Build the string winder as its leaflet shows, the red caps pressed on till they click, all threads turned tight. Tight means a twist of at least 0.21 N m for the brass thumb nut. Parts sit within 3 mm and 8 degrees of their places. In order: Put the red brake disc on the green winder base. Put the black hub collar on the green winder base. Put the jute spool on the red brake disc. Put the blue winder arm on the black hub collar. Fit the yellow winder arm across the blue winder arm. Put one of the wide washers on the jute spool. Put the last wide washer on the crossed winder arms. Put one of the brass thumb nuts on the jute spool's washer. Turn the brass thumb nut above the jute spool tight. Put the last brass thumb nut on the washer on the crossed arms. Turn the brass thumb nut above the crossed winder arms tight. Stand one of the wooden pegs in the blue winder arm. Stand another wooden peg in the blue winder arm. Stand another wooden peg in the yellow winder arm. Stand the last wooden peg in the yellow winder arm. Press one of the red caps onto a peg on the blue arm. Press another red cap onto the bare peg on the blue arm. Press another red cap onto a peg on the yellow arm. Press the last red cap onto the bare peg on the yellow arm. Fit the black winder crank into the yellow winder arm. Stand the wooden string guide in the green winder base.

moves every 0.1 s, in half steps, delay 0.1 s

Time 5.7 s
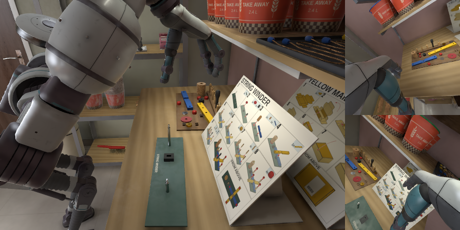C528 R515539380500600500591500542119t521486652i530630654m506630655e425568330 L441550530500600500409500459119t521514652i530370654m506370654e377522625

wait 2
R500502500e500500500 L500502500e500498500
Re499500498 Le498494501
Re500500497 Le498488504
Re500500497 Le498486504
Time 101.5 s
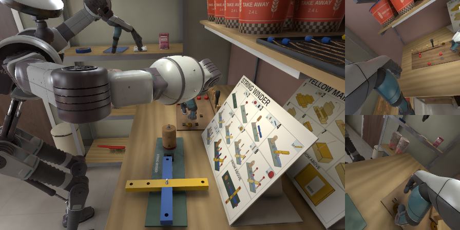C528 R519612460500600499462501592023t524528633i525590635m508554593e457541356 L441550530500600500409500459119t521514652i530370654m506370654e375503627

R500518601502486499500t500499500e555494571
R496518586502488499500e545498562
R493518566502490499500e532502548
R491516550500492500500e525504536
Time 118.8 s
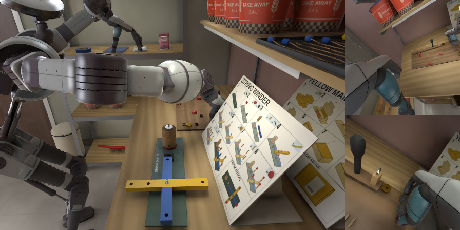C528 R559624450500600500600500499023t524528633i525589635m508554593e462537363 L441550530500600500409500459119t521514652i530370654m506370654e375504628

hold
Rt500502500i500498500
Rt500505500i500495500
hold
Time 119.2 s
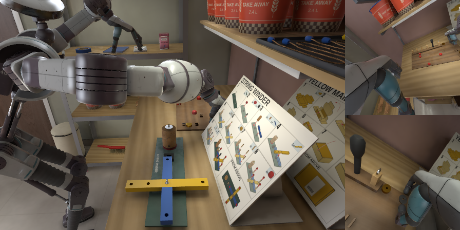C528 R559624450500600500600500499021t524529633i525587635m508554593e462537363 L441550530500600500409500459119t521514652i530370654m506370654e375504627

Ri500500501
Ri500501500
Rt500501500
Rt500502500
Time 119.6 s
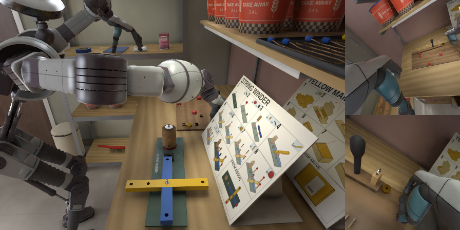C528 R559624450500600500600500499017t524533633i525588635m508554593e462537363 L441550530500600500409500459119t521514652i530370654m506370654e375504628

Rt500502500
Rt500503500
hold
R500502500
hold
R500504500
hold
Rt500496500
Rt500498499i500497499m500500499
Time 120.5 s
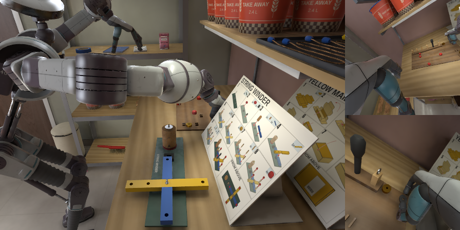C528 R559625450500600500600500499015t524536633i525588635m508554593e462537363 L441550530500600500409500459119t521514652i530370654m506370654e375504627

Rt500500499i500496499m500499496
hold
Rm500500496
Rm500500496
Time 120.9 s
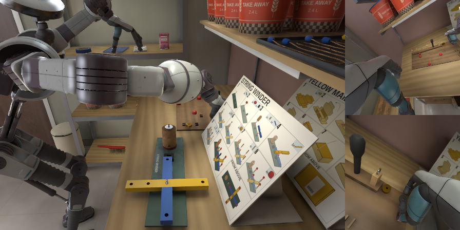C528 R560625450500600500600500499014t524535632i525587635m508554589e462537363 L441550530500600500409500459119t521514652i530370654m506370654e375504627

Rm500500496
Rm500500496
Rm500500496
hold
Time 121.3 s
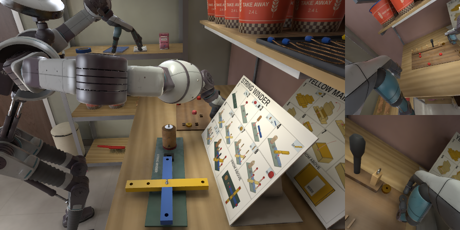C528 R560625450500600500600500499014t524536632i525587635m509554584e462538363 L441550530500600500409500459119t521514652i530370654m506370654e375504627

R499502498m500501497
hold
hold
Ri500497499
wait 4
R498504501
hold
R499502498
hold
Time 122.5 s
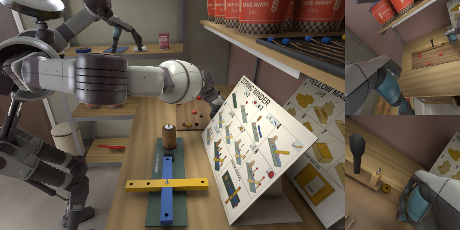C528 R560625450500600500600500499014t524536632i525586635m509555581e462538363 L441550530500600500409500459119t521514652i530370654m506370654e375504627

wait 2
R500500500
Rt500498501i500498500m500500503
R498502501t500495501i500501500m500499509
Rt500493502m500499511
Rt500493501i500502500
Rt500493502
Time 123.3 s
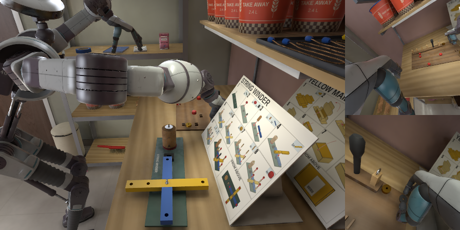C528 R559625450500600500600500499017t524532632i525587635m509554590e462537363 L441550530500600500409500459119t521514652i530370654m506370654e375504627

hold
hold
R499502498t501496502
R497498500
R497492500
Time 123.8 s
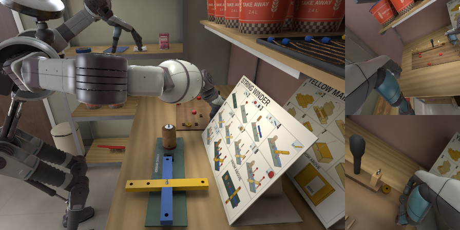C528 R559625450500600500600500499022t524528633i525587635m508554592e462537363 L441550530500600500409500459119t521514652i530370654m506370654e375504627

R494484499
R494480499t500501499
R496484501t500503499
R498490501
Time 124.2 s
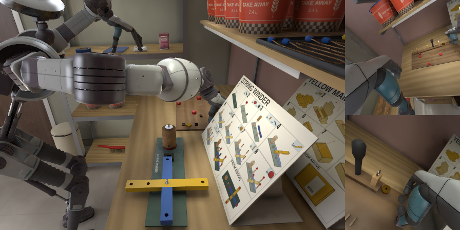C528 R558621450500600500600500499024t525526634i525587635m508554592e461536362 L441550530500600500409500459119t521514652i530370654m506370654e375504627

hold
Rt499501500
hold
hold
R502506499
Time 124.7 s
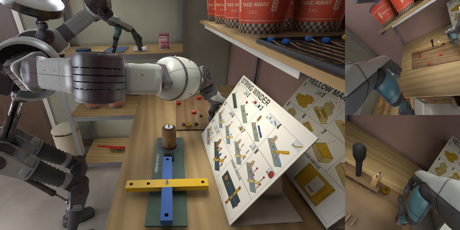C528 R558621450500600500600500499021t524529633i525587635m508554592e460536362 L441550530500600500409500459119t521514652i530370654m506370654e375504627

R502510499
R502512499
R502510499
R500506500
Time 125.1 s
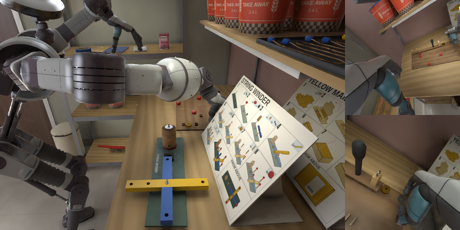C528 R558623450500600500600500499021t524529633i525587635m508554592e461537362 L441550530500600500409500459119t521514652i530370654m506370654e375504627

hold
hold
hold
R500502500
R500506500
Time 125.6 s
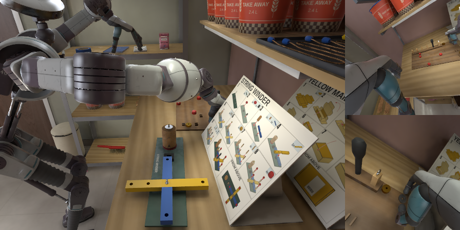C528 R558623450500600500600500499021t524529633i525587635m508554592e461537362 L441550530500600500409500459119t521514652i530370654m506370654e375504627

R500508500
R500510500
R500510500
R500500500
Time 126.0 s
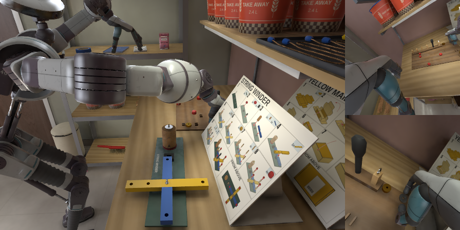C528 R558624450500600501600500499021t524529633i525587634m508554592e461537362 L441550530500600500409500459119t521514652i530370654m506370654e375504627

hold
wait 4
Rt500501500i500499501
Rt500505500i500496501
hold
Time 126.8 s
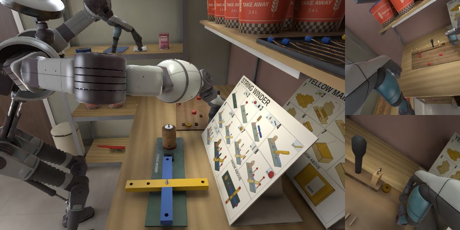C528 R558624450500600500600500499021t524529633i525587635m508554592e461537362 L441550530500600500409500459119t521514652i530370654m506370654e375504627

Ri500495500
Rt500502500i501495500
Ri501495500
Rt500502500i501495500
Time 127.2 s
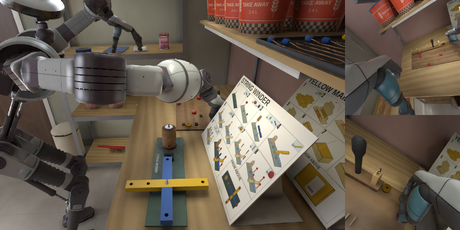C528 R558624450500600500600500499013t524534633i526581635m508554592e461537362 L441550530500600500409500459119t521514652i530370654m506370654e375504627

Rt500503500i500495500
Rt500503500i500495500
Rt500500499i500499499
Rt501502498i501498498m500500498
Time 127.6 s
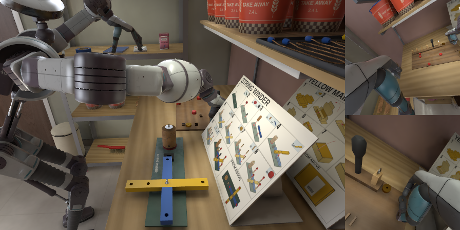C528 R558624450500600500600500499010t524535634i526578636m509554592e461537362 L441550530500600500409500459119t521514652i530370654m506370654e375504627

Ri501498498m500499496
Rt501504499i501497499
Rt500503499m500500496
R500502500i500496499m500500496
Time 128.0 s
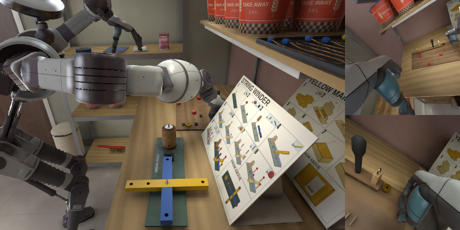C528 R558624450500600500600500499009t524535633i527578635m509553589e461537362 L441550530500600500409500459119t521514652i530370654m506370654e375504627

Rm500500496
Rm500500496
hold
Rm500501497
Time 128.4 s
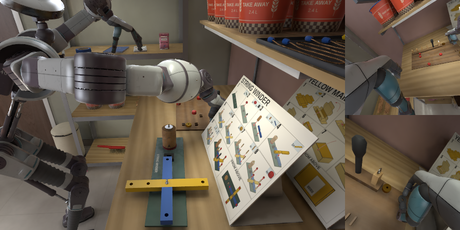C528 R558624450500600500600500499010t524535633i526578635m509554584e461537362 L441550530500600500409500459119t521514652i530370654m506370654e375504627

R502504499
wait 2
R500496500
R500492500
R500484500
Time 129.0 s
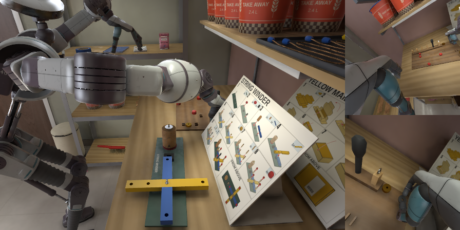C528 R558624450500600500600500499010t524535633i526577635m509554581e461537362 L441550530500600500409500459119t521514652i530370654m506370654e375504627

R497476500
R487468500
R475462497500498500500
R453452491
